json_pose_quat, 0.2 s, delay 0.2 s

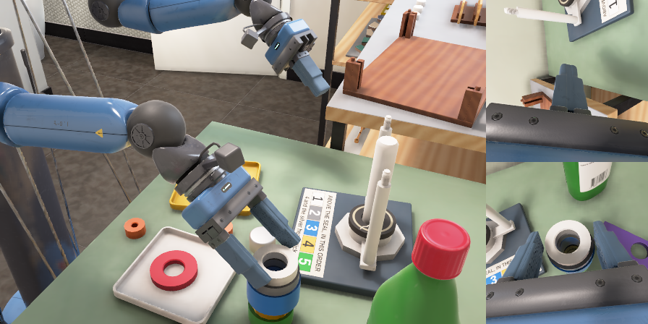R 559 -274 964, 76 -23 -60, -28 -96 0, 68. L 555 108 1020, 69 -45 -56, -47 30 -83, 0. Base. Camera 644 -693 1418, -23 78 -58, 96 28 -1
{"right": {"position": [0.559, -0.274, 0.964], "rotation": [0.064, 0.886, -0.129, 0.441], "gripper": 0.068}, "left": {"position": [0.555, 0.108, 1.020], "rotation": [0.223, -0.424, 0.775, -0.412], "gripper": 0.000}, "base": [0.000, 0.000, 0.000]}

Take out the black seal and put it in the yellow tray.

{"right": {"gripper": 0.073}}
